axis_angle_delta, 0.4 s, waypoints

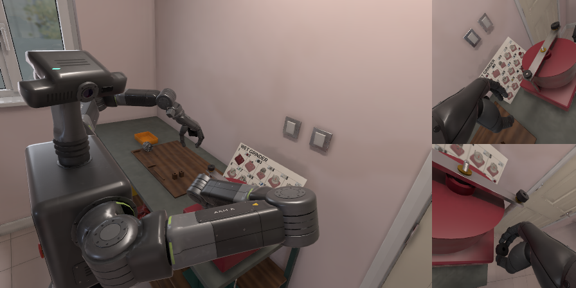R 388 -113 189, 0 0 -100, 90 -43 0, 23, tips 15 29 124, 24 67 125, 6 67 125, -10 43 56, -22 42 51. L 462 259 347, 0 0 -100, -88 48 0, 41, tips 15 -19 124, 24 -75 126, 7 -75 125, -10 -40 66, -22 -39 60. Base. Camera -61 -550 812, 58 70 -43, 79 -60 8

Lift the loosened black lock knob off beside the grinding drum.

right position: -0.1 0.1 -6.3; rotation: 0.50 -0.04 0.87 0.5; gripper: 0.9; thumb: 0.2 2.1 -0.7; index: -0.2 -1.2 -0.3; middle: 0.0 -0.9 -0.3; ring: 0.0 0.0 0.0; little: 0.1 -0.1 0.1
left position: 0.0 0.0 0.0; rotation: -0.84 0.54 0.00 0.1; gripper: 4.0; thumb: 0.0 0.0 0.0; index: 0.0 0.1 0.0; middle: 0.0 0.0 0.0; ring: -0.1 0.0 0.0; little: 0.1 0.1 0.0
base: 0.0 0.0 0.0
